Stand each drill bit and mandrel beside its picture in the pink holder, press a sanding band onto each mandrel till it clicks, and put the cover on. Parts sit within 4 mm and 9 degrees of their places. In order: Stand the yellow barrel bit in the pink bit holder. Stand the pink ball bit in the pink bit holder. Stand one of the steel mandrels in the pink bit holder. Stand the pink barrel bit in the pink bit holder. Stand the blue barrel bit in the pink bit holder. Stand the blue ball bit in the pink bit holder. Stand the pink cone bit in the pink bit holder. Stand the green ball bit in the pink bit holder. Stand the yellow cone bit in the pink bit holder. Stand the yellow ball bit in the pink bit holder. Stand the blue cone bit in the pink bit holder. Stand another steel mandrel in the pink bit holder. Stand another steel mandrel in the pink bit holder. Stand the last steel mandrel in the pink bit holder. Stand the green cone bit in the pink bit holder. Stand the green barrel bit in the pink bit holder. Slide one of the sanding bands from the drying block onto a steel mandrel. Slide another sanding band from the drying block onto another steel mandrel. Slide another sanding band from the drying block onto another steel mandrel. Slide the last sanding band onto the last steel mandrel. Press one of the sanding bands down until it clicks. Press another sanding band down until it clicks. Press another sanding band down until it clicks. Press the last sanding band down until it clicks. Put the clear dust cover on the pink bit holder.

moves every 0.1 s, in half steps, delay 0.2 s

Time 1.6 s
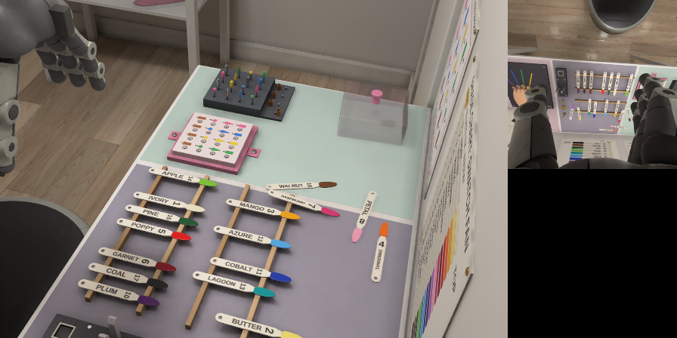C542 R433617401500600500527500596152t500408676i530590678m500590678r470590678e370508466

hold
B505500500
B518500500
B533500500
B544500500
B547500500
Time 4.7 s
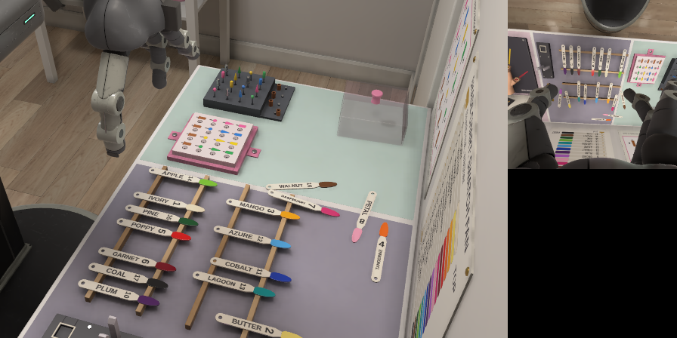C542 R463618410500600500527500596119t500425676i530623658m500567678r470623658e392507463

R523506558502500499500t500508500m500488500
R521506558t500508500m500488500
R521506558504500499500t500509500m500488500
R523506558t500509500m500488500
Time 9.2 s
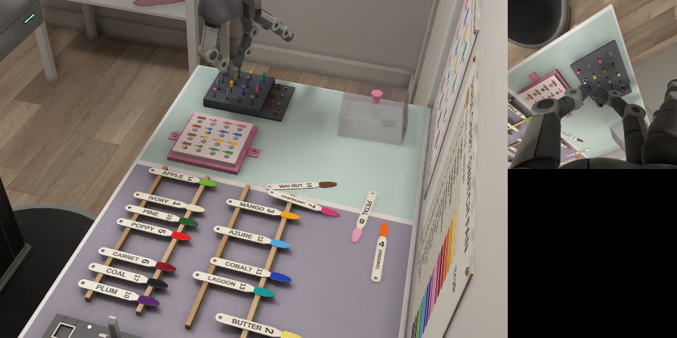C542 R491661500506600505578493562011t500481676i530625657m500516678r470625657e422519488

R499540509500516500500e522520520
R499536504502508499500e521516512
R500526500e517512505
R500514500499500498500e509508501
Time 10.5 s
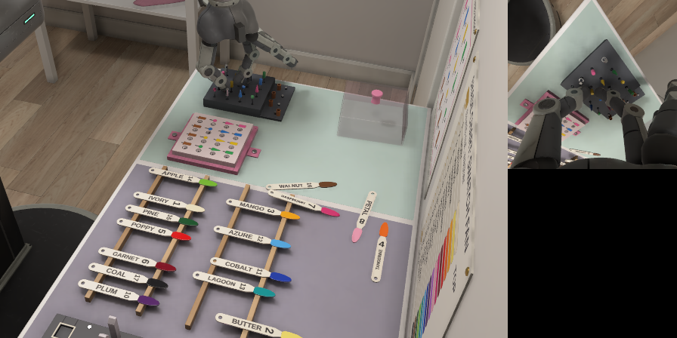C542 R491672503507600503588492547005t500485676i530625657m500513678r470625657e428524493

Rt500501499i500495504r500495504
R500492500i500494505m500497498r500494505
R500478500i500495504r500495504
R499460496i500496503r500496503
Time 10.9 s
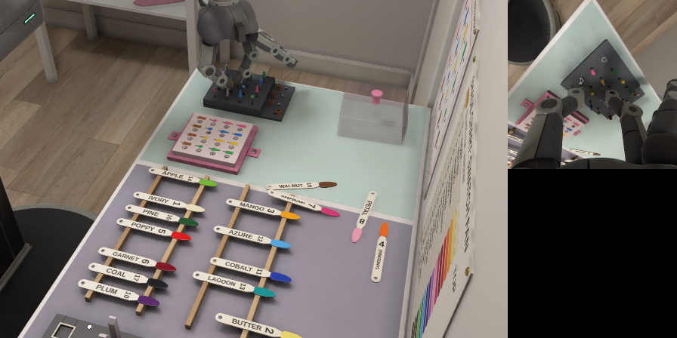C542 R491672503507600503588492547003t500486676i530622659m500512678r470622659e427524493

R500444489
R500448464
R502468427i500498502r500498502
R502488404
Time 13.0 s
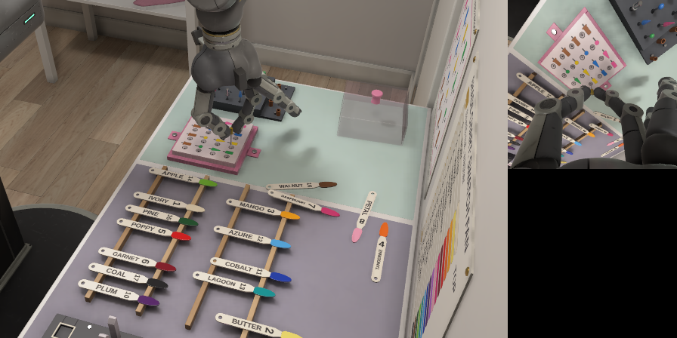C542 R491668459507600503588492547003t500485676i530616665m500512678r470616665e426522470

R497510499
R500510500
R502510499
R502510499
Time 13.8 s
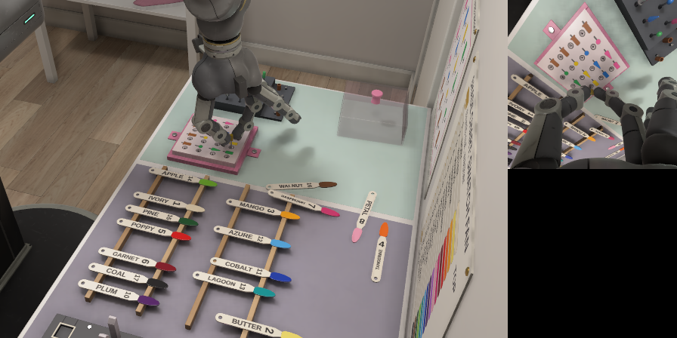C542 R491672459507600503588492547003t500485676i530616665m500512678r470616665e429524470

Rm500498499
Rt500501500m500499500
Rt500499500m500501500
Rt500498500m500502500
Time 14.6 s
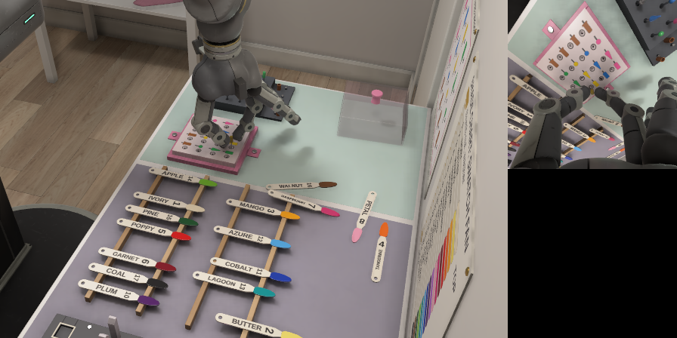C542 R491672459507600503588492547009t500483676i530616665m500515678r470616665e429524470

Ri500507494r500507494
R500492500
R500478500i500505496r500505496
R495466517
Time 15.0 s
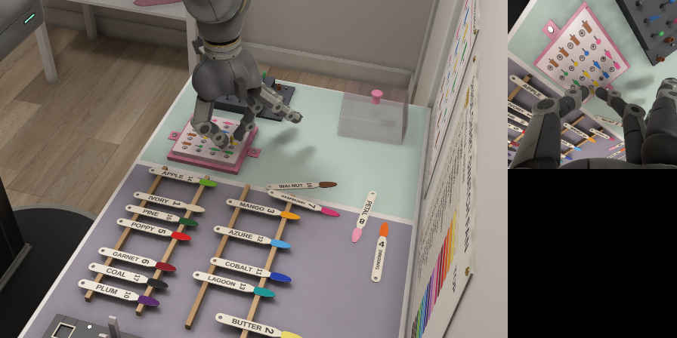C542 R491672459507600503588492547011t500482676i530619662m500516678r470619662e428524470

R491460541i500505496r500505496
R485470571
R478488593
R475498604501500502500e483490555
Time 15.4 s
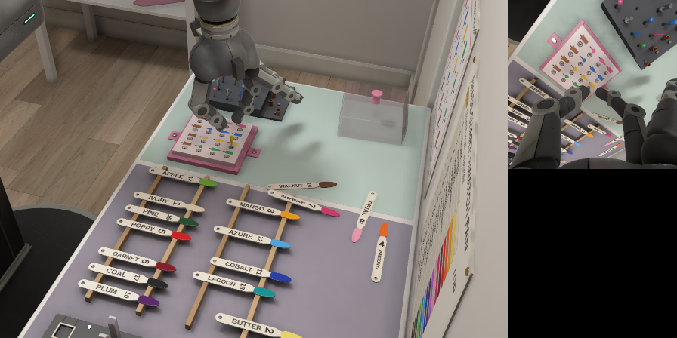C542 R489664468507600504588492547011t500482676i530624658m500516678r470624658e422519475

R475500604i500502498r500502498e485492554
R477504595
R479512584
R487524558
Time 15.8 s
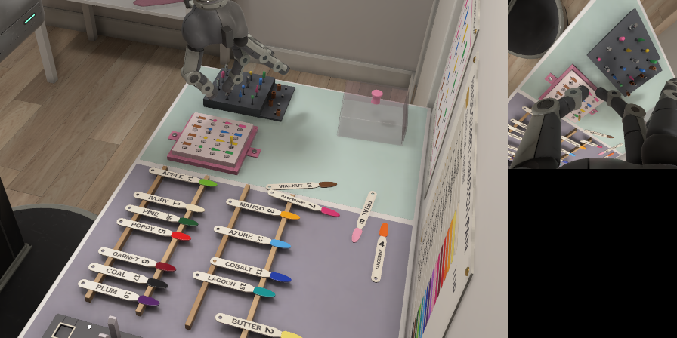C542 R485664488507600504588492547011t500482676i530623659m500516678r470623659e420517484

R492538531
R497538510
R499530503502500499500
R500516500
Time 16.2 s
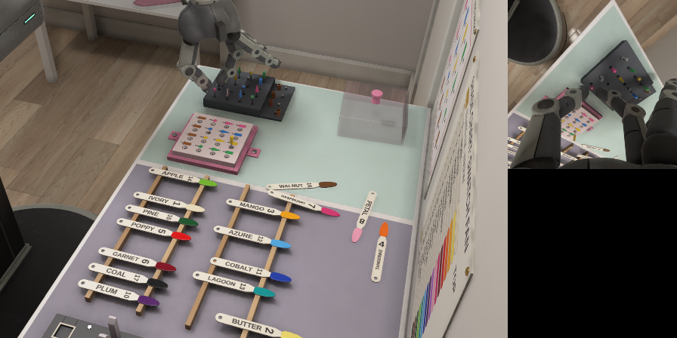C542 R482671498506600503588493547011t500482676i530623659m500516678r470623659e421519490

hold
hold
Rt500501500i500502498m500499500r500502498
Rt500505500m500495500
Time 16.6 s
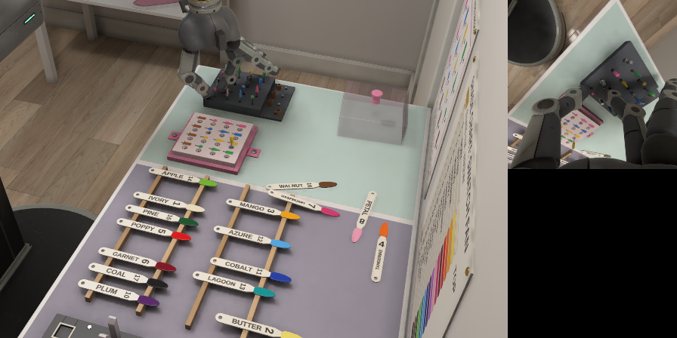C542 R482674499507600504588492547011t500482676i530623659m500516678r470623659e424521490

hold
Rt500505500m500495500
Rt500501499m500499499
Rt500502499i500501499m500496498r500501499
Ri500499500r500499500
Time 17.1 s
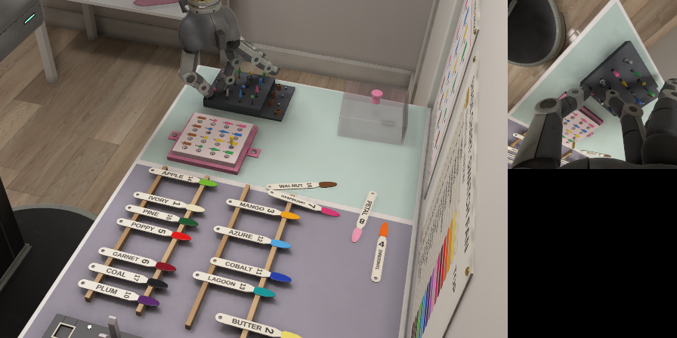C542 R482674499507600504588492547004t500485676i530622659m500513679r470622659e424521490

R500492500t500503499i500499501m500495499r500499501
R500480500
R501460496
R500442487i500501499r500501499
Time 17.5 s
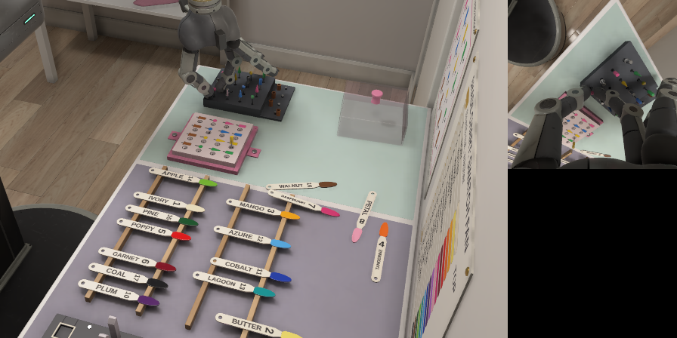C542 R482672499507600504588492547004t500485676i530618663m500512678r470618663e423520490

R499448462
R500470428
R501492415i500499501r500499501
R502504421i500498502r500498502
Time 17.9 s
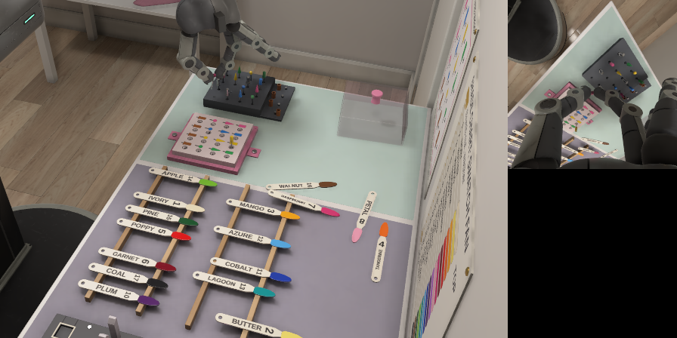C542 R482662493507600504588492547003t500485676i530620661m500512679r470620661e416515485

R501518442
R501532466i500499500r500499500
R501534485
R501526496
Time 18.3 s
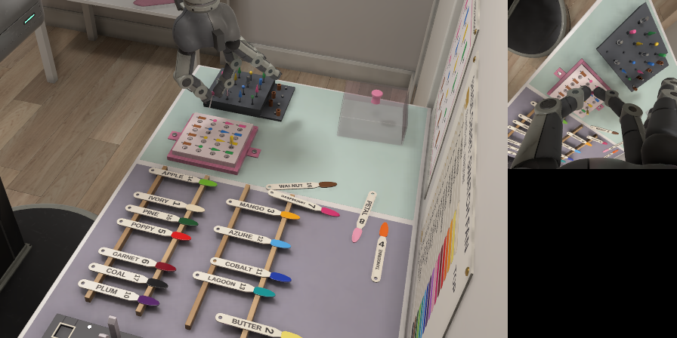C542 R482664477507600505588492547003t500485676i530618663m500512679r470618663e419517479

R498514501i500498501m500496498r500498501
R498506501
hold
hold
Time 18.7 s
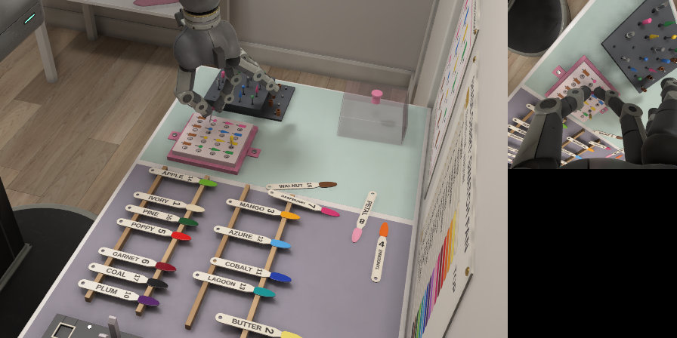C542 R482669476507600504588492547003t500485676i530618662m500512679r470618662e422519478

R503500501
R508500504
R510500505
R508500504
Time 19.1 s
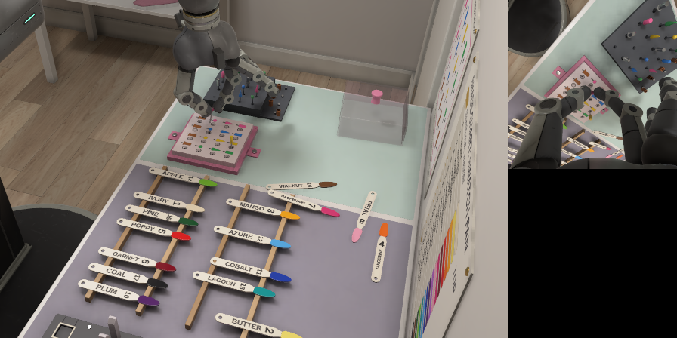C542 R483669477507600504588492547003t500485676i530616664m500512678r470616664e422519478

hold
hold
R503498503
R508498506
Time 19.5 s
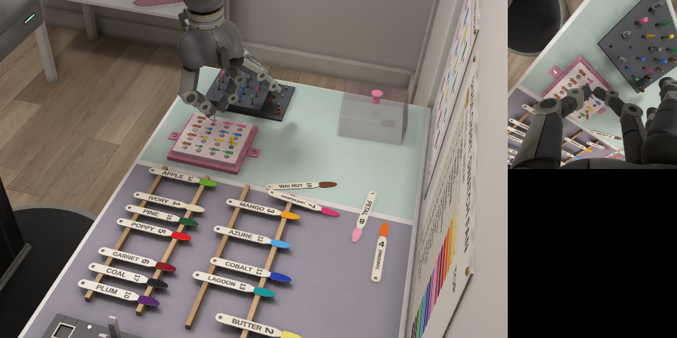C542 R484669477507600504588492547003t500485676i530616664m500512678r470616664e423519479

hold
hold
hold
R499500498
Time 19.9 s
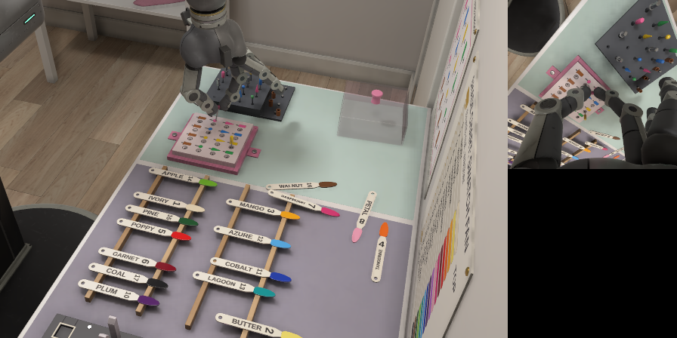C542 R485669478507600504588492547003t500485676i530616664m500512678r470616664e423520479

R496502495
R493504492
R494504496
R497504499
R500506500
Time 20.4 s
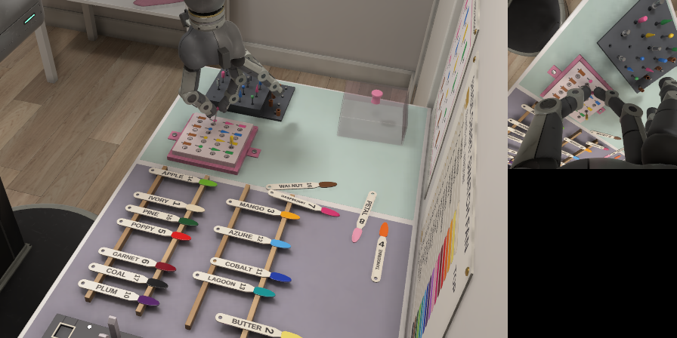C542 R484670477507600504588492547003t500485676i530616664m500512678r470616664e423519478

R500508500
R497510499
R494510496
R494510496
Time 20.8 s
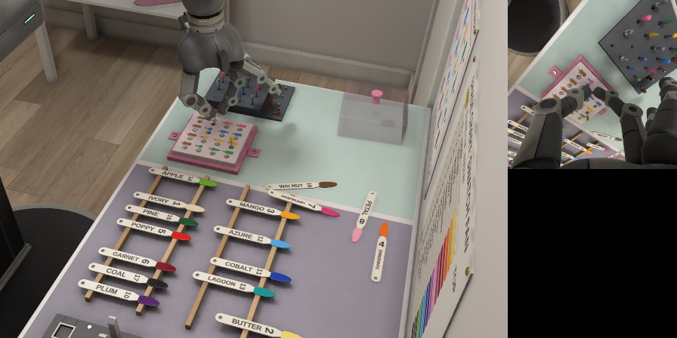C542 R484671477507600504588492547003t500485676i530616664m500512678r470616664e424520478

R495510498
R497508497
hold
hold
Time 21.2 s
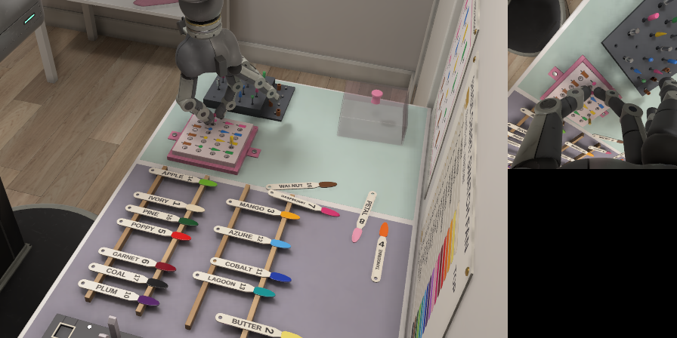C542 R483673476507600504588492547003t500485676i530616664m500512678r470616664e425521478

R500500500
hold
Rt500501500m500497499
Rt500501500m500499500
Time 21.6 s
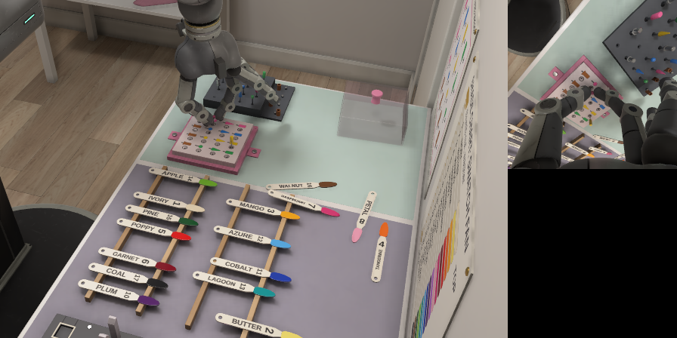C542 R483674476507600504588492547003t500485676i530616664m500512678r470616664e425521478

Rt500499500m500501500
Rt500497500m500503500
Rt500496500m500504500
hold
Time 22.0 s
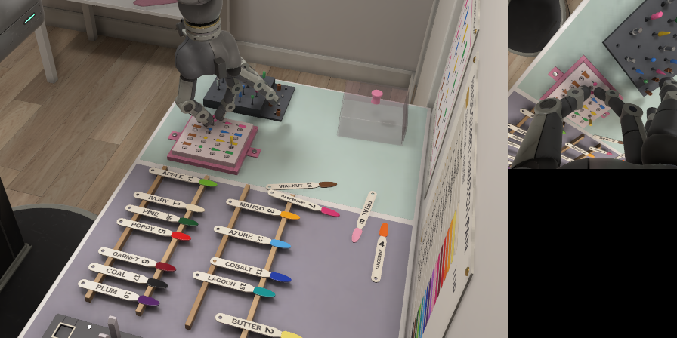C542 R483674476507600504588492547005t500484676i530616664m500513679r470616664e425521478

Rt500499500i500503498m500502500r500503498
Ri500506496r500506496
R500496500i500507495r500507495
R500484500i500505496r500505496
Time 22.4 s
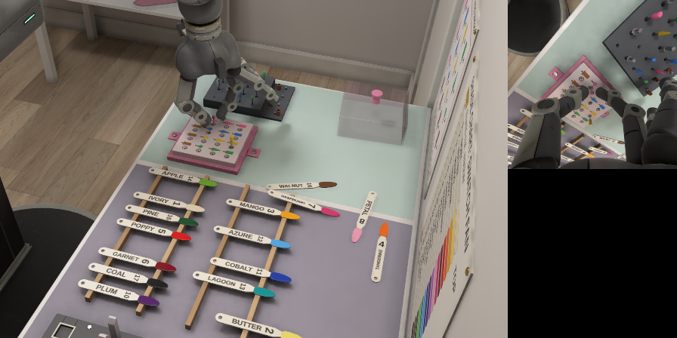C542 R483674476507600504588492547011t500481676i530618662m500516678r470618662e425521478

R500470506i500503497r500503497
R504458518
R511458536
R518474562i500501499r500501499e491494541
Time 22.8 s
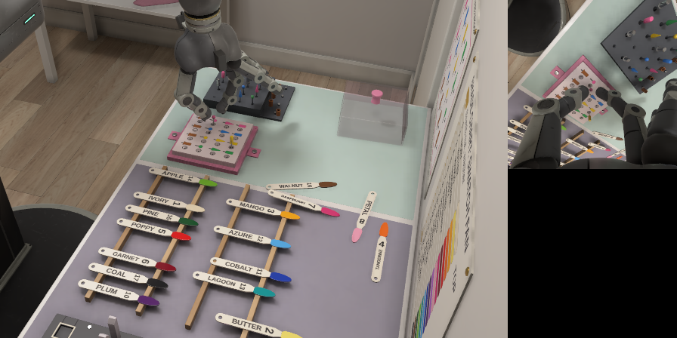C542 R483669477507600504588492547011t500482676i530623658m500516678r470623658e423519478

R522494575498500501500e507506549
R522510573
R517520553
R509528531
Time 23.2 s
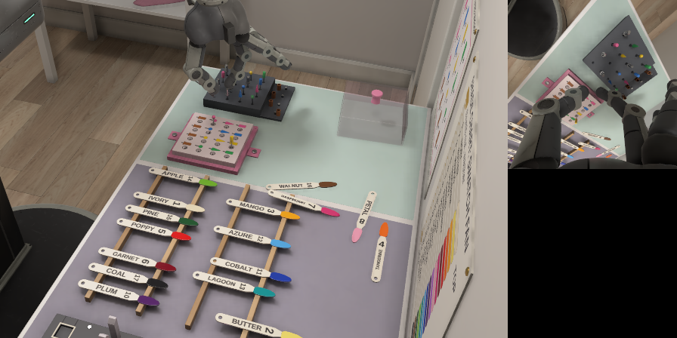C542 R487665492507600503588493547011t500482676i530624657m500516678r470624657e421519488

R503532514
R501528504
R500518500
hold
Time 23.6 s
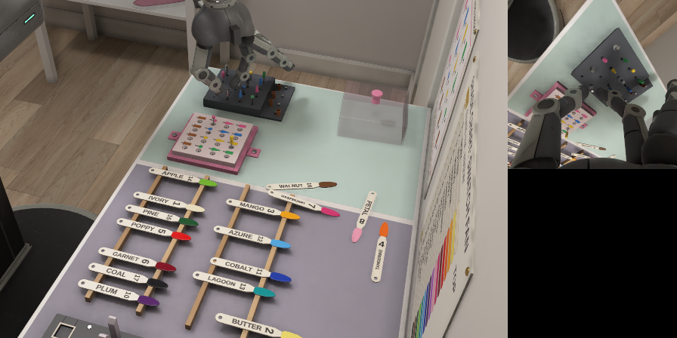C542 R489671497506600503588493547011t500482676i530624657m500516678r470624657e425522490

hold
hold
hold
R502500499
R504500499
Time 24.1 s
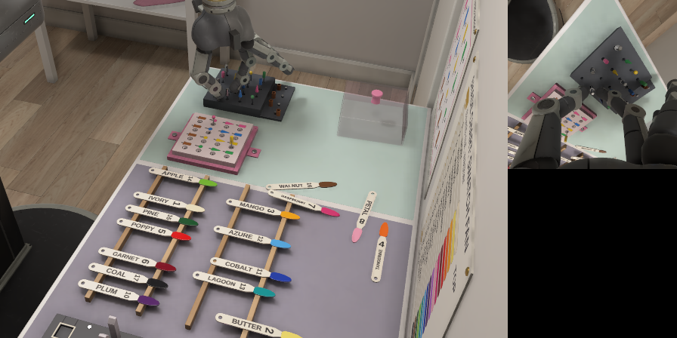C542 R489672497507600503588492547011t500482676i530624657m500516678r470624657e427523490

hold
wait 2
Rt500506500m500494500
hold
Rt500506500m500494500
